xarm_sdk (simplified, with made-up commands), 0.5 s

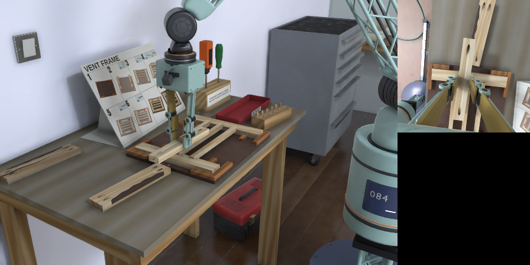R 521 -546 98, 2 -1 -100, -3 -100 1, 35. Camera 1458 133 627, -77 -50 -40, -54 84 -1
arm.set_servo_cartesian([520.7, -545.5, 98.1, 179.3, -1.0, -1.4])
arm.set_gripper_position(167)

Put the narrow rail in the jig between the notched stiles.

arm.set_servo_cartesian([414.8, -477.1, 94.8, 180.0, 0.0, -0.4])
arm.set_gripper_position(79)
